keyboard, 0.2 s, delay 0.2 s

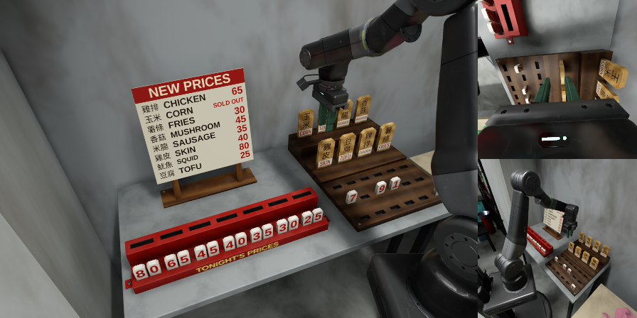R 237 506 813, 0 100 -1, -33 1 94, 28. Base. Camera 685, -3 61 79, 100 5 0

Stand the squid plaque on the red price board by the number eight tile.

> d9 w38
